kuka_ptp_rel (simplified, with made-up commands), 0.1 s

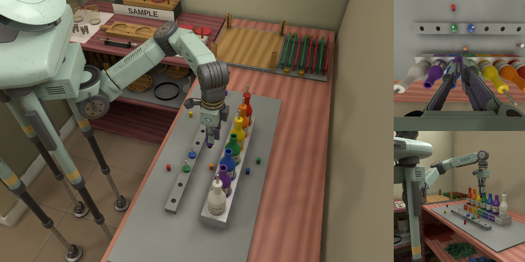R joints -24 114 75 96 63 102 126, 639 -234 227, -1 1 -100, 40 91 0, 7. Torso joints 610. Base. Camera 554 -883 981, 4 67 -74, 99 -10 -4

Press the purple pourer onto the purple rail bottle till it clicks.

PTP_REL {A1 4.17, A2 0.79, A3 1.15, A4 -4.81, A5 0.26, A6 1.06, A7 0.59}
GRIP(0.0)
